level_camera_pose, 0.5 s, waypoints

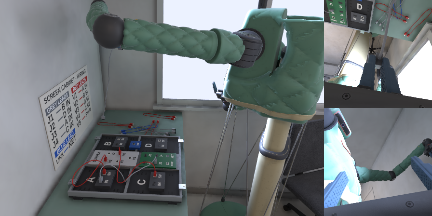R 399 486 1448, -40 -86 -32, -78 14 60, 110. L -237 220 1318, 43 90 -2, 5 -1 100, 11. Base. Camera 1664, 0 41 91, 100 -1 0
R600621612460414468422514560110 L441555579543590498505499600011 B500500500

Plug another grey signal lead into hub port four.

L441555579543590498505499600000
